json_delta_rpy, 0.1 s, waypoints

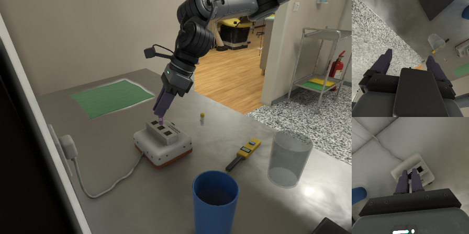R 596 -501 145, 46 -20 -87, -41 -91 0, 13. L 323 1 335, -2 -17 -98, 62 -78 12, 94. Base. Camera 862 -25 441, -48 -71 -51, -81 58 -5

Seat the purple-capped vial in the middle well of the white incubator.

{"right": {"position": {"x": 1.6, "y": -0.4, "z": -27.5}, "rotation": {"roll": 0.0, "pitch": -0.1, "yaw": 0.5}, "grip": 0.11}, "left": {"position": {"x": -0.1, "y": 0.0, "z": 0.0}}, "base": {"forward": -0.2, "left": -0.3, "turn_left": 0.0}}
